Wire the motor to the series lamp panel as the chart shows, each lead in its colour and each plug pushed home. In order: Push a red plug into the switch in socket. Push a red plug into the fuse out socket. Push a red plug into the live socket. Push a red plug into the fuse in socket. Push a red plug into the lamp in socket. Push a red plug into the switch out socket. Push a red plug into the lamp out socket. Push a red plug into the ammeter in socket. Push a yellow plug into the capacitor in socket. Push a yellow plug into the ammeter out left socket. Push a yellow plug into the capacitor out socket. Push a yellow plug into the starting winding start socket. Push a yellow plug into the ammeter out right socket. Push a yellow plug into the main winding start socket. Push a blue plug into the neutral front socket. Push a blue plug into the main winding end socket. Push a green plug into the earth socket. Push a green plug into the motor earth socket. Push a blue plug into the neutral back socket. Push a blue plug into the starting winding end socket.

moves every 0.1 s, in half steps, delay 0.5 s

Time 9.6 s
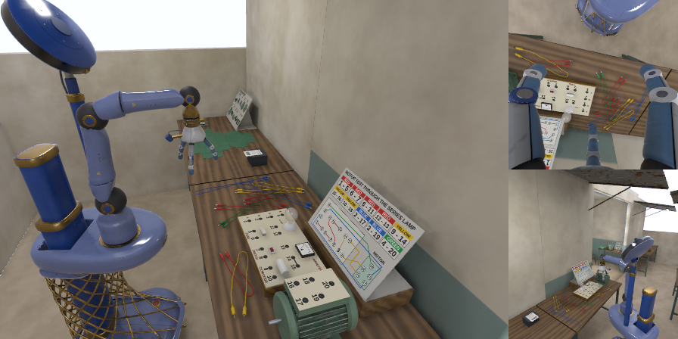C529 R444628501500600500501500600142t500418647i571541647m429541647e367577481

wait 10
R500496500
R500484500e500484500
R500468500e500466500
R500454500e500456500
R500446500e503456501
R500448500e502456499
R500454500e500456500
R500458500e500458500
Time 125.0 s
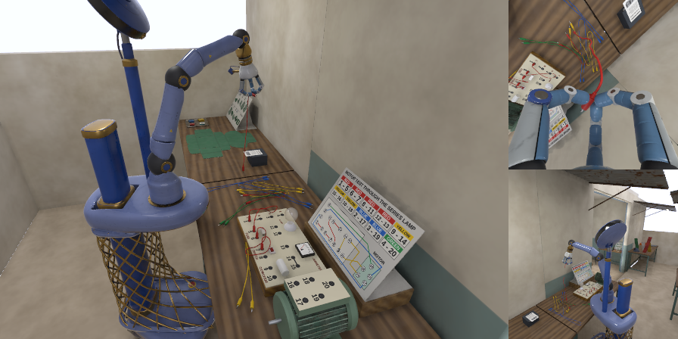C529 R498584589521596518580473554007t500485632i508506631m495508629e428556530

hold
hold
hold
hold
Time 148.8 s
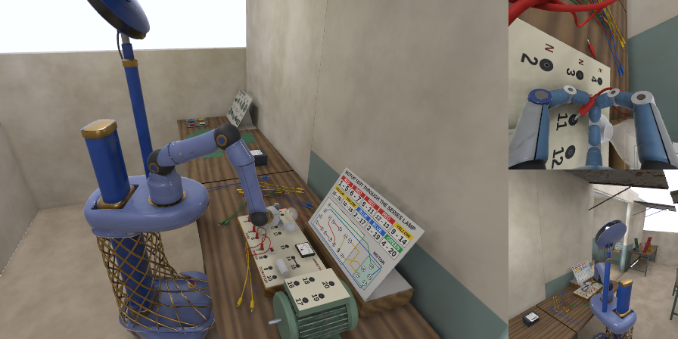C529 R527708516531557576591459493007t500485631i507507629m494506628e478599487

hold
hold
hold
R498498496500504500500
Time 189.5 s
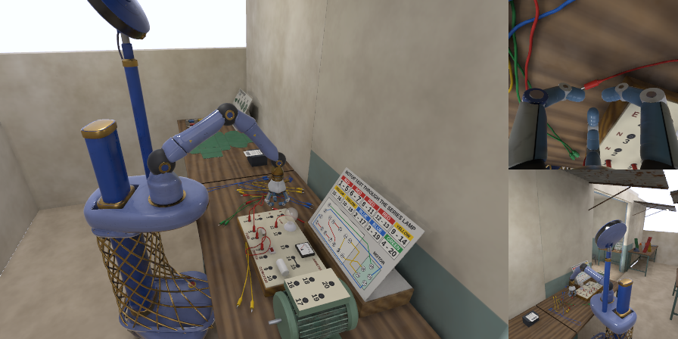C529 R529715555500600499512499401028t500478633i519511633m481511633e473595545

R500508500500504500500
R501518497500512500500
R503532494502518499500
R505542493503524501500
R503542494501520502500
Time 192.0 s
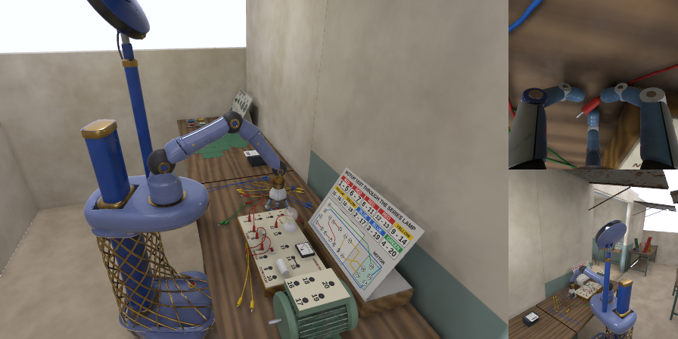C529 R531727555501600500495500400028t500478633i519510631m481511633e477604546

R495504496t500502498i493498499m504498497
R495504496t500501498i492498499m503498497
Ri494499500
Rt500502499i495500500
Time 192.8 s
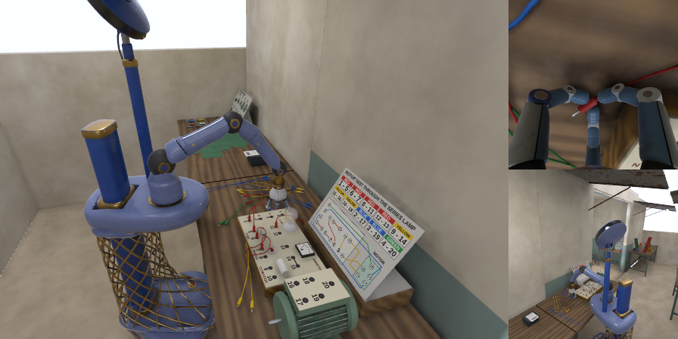C529 R531727555500600500495500400014t500485631i514506630m488507630e477604546

R496486497t500505497i491498496m506496496
R498464496t500506497i491498496m507495495
R500440496t500507497m508494495
R498436496i493498496m508494494
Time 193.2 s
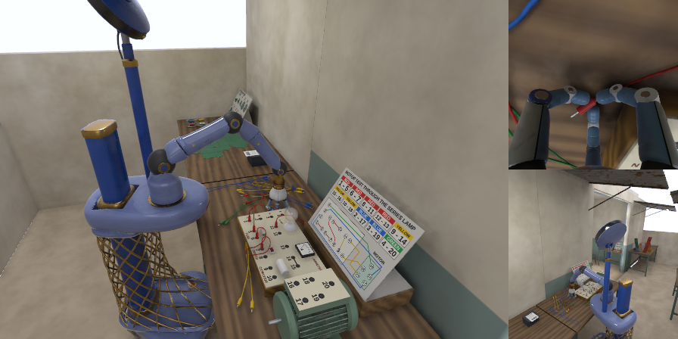C529 R531727554500600500495500400013t500485631i514505630m489507630e477604546

R500448500t500508496m509493494
R500468500t500508495i491496494m510492493
Rt500509495
hold
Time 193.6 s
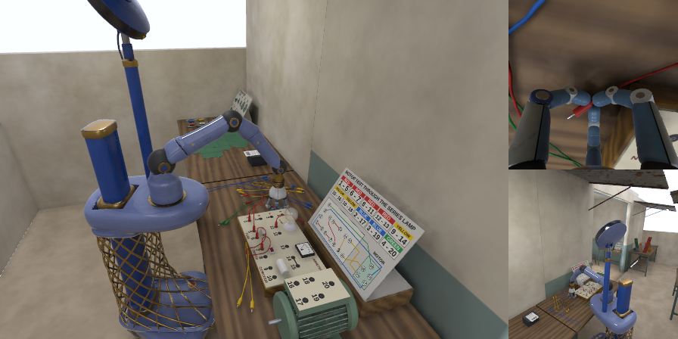C529 R531722554500600500494500400007t500487631i508504629m490507630e475599545

Rt500508495i492496494
Rt500507496i493497496m508493495
R497494495500496500500i494497496m507493495
R491484487500490500500t500506496
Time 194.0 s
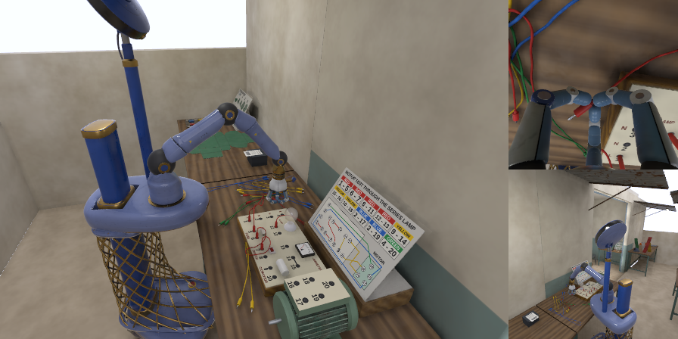C529 R531713554500600501494501400006t500488631i508504630m491508630e472594545

R479466473500482500500t500506497i495498497m506494496
R467450459500470500500t500505497
R458434447500460500500t500506497
R453422437499454503500
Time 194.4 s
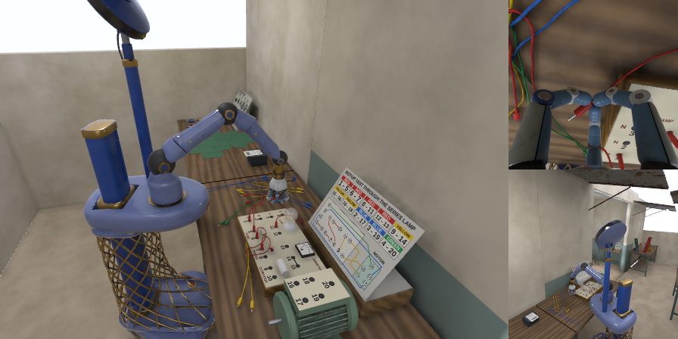C529 R531712554500600501494501400006t500488632i508504630m491508631e472594545

R450416432499450503500
R447416431501448502500m506494496
R449420430498450501500t500505497i496498497m505494497
R450422427498448501500i496499498
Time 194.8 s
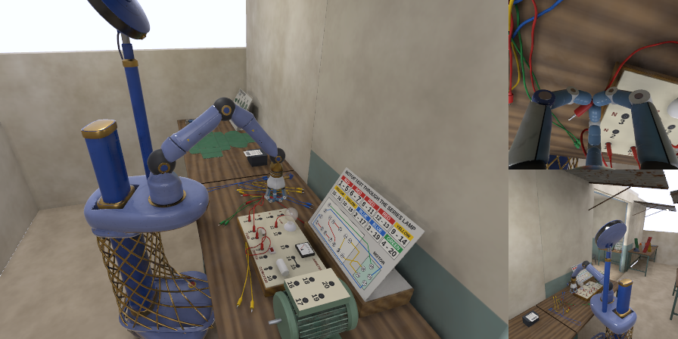C529 R525704547501600501511501401006t500488632i508504631m491508632e466582537

R459436420499448503500t500504497i497499498m504495497
R472454409499448503500t500504498m504495497
R487476398499448503500i498500499m503495498
R498496390499448503500t500503498
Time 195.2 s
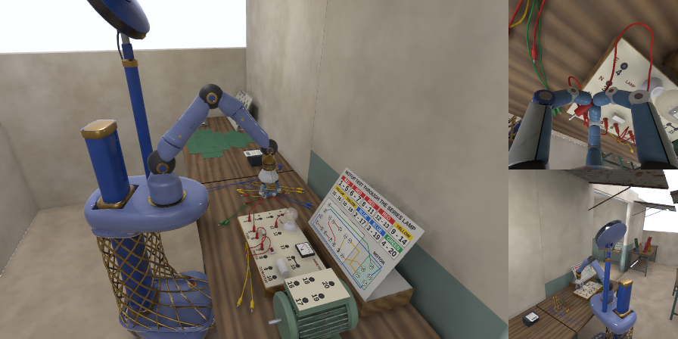C529 R515687533501600501546501411006t500488633i508504631m491508632e453567525

R508510387500448500500
R510516388504450498500t500503498i499500499m502496498
R513514400512454493500
R512514416523460488500
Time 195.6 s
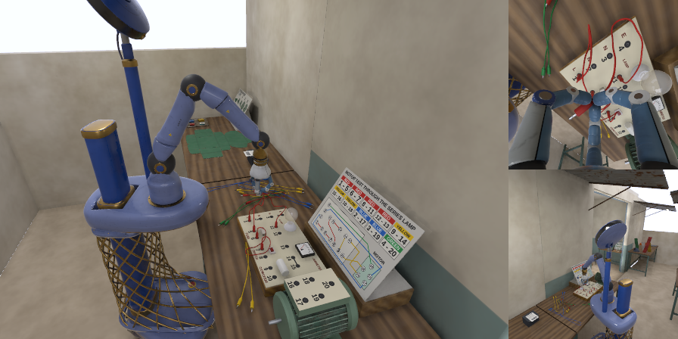C529 R507675515501600501576500435006t500488633i508504632m491508632e444560514

R513514434536466478500
R515514451548472470500
R515522460556476465500
R514536467559478462500
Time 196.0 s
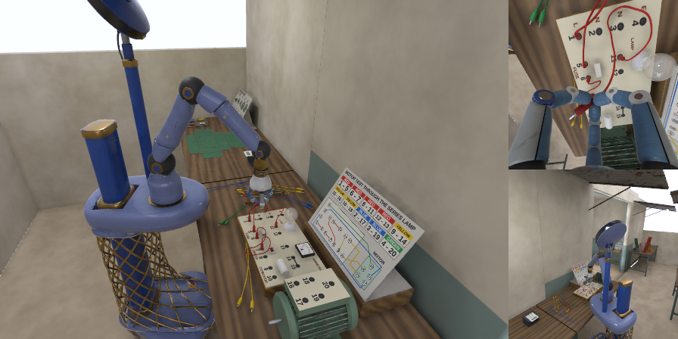C529 R509676494501600502593500464006t500488633i508504632m491508633e447562506

R514558472556482461500
R515578476550486462500
R511586483542490468500
R507580487531492477500
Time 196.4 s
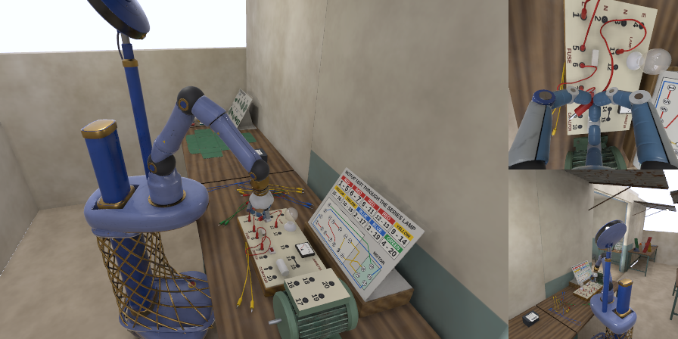C529 R512679480511595528599492488007t500488633i508505632m491508633e448567487

R503560494519496485500
R502534499510500493500
R501516502503500496500
hold
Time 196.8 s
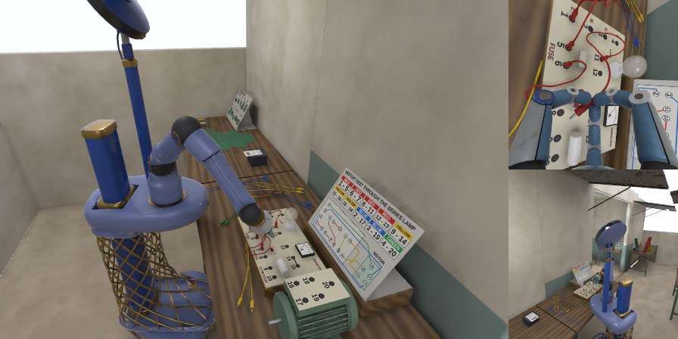C529 R516693474528568567594467495006t500488633i508505632m491508633e450592453

hold
hold
hold
R497488499498500501500t500504498i498499499m504495497
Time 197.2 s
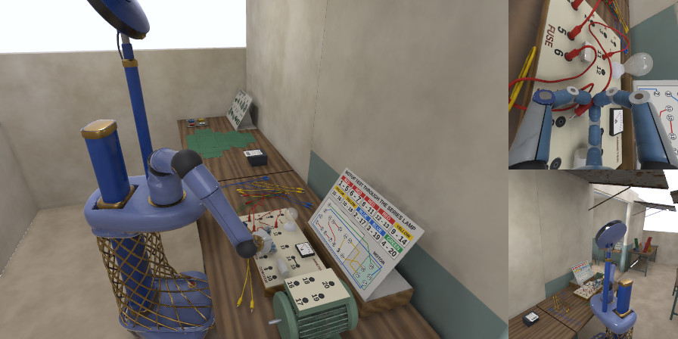C529 R517703473532557576591459493007t500488633i508505632m491508633e450605446

R492474498495500503500t500508495i493496495m509492493
R484450495488500504500t500513491i487492489m515489487
R472432490480500509500t500515488i484491485m518487483
R454436482469500514500t500516487i482490482m519486481
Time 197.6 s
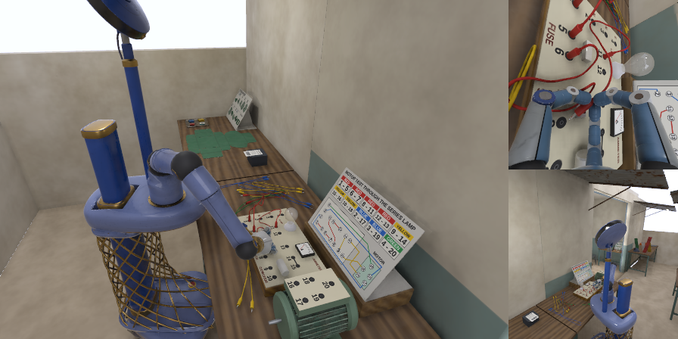C529 R517703473532557576591459493006t500488633i508505632m491508633e450605446

R441456475458500518500t500516488i482490482m520485479
R430494471450498522500t500516488i481490481m519485480
R428532471447498524500
R430564471449498523500
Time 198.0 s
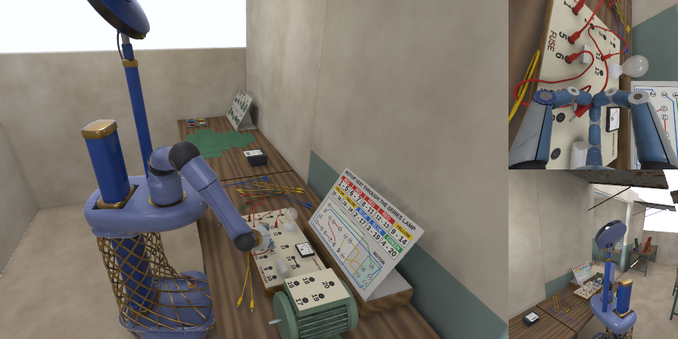C529 R513694471530564570592461496001t500491631i505503630m494508631e447592452

R434582474450498522500t500516487i480489480m519485479
R438590477454500520500
R443592478458500518500t500517487
R454586482466500516500
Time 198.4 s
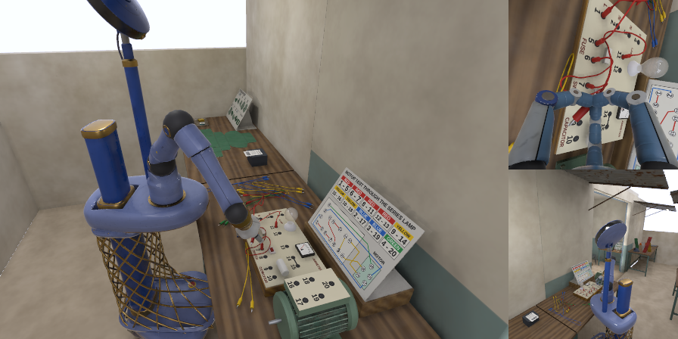C529 R499693465519587544597475507000t500493631i505502630m495507631e443575466

R465574485473500512500i480489479m520484478
R477558492481500508500
R489542497489500506500t500517486i479489478
R495526498
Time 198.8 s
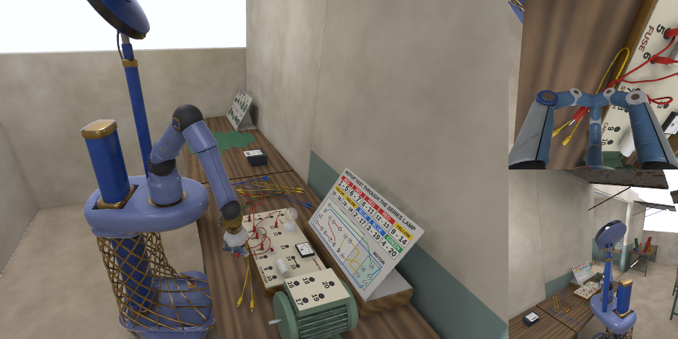C529 R485711459507599514599492512000t500493631i505502631m496507631e452577471

R497514499t500516488i480490481m518485480
R500506500t500513491i484492486m515487485
Rt500509494i489494491m510489490
Rt500508494i490495491m509490491
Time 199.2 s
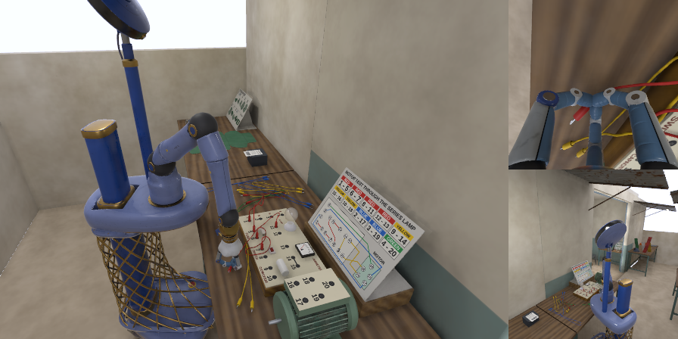C529 R480724456501600501599499512000t500493631i505502631m496507631e461584473

hold
hold
R499502498t500507495i491496493m508492492
R499504498500498500500t500498498i500501497m499497497
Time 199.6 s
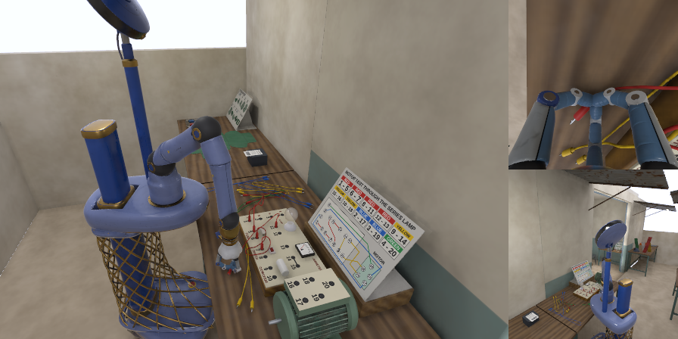C529 R480726456500600500599500512000t500493632i505502632m496507632e463586473

Rt500488501i510507500m489503500
R500502500t500486501i513509502m486505501
Rt500489501i513508503m488505502
Ri508505502
Ri506504502
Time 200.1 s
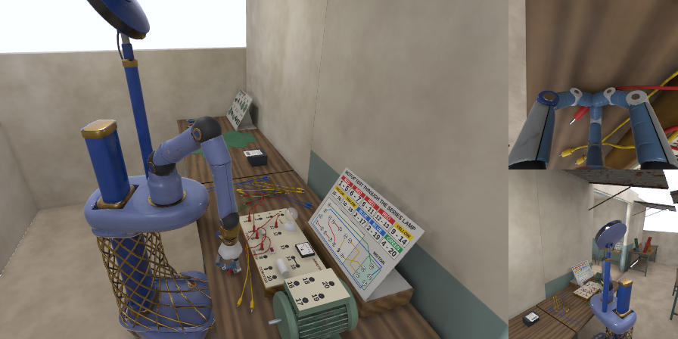C529 R480726456500600500599500513000t500493632i506502631m496507632e463586473

R500498500i505503502m499500500
R500490500
R500478500i503502502
R500462500i500500501
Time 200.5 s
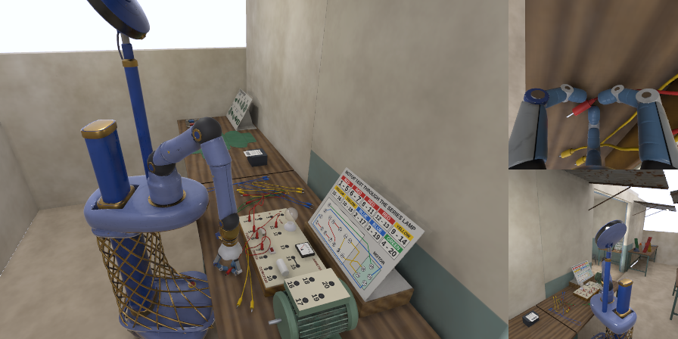C529 R480727456500600500599500513024t500479633i517509631m483511632e463586473

R500452500i498499500
R500460500
R500472500
R500484500
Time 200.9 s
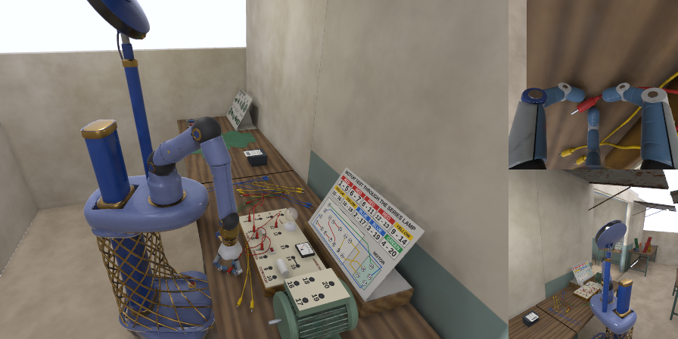C529 R480726456500600500599500513029t500478632i521512632m481511633e462586473

R500492500
hold
hold
hold
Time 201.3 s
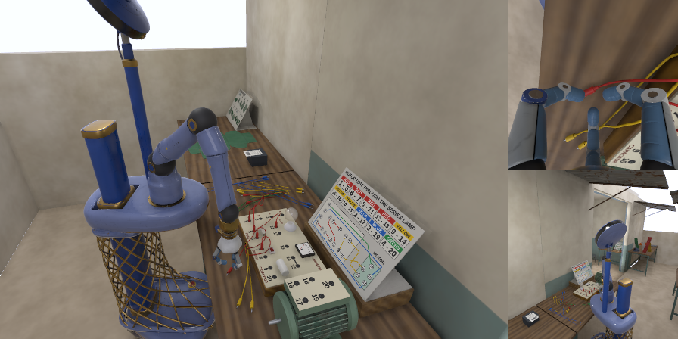C529 R480717456500600500599500513029t500478632i520512633m481511633e458578478

R502510499500510500500
R503522496500522500500
R505534493500536500500
R505542493500542500500
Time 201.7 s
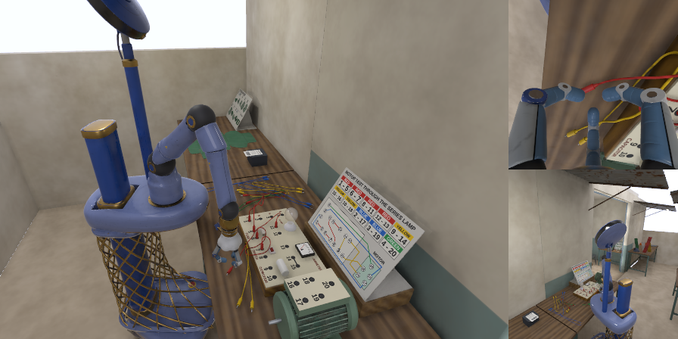C529 R480715456500600500599500513029t500478632i520512633m481511633e458578478

R503542494499534498500i499499500
R503534496499518498500
R499522498500508500500
R500514500
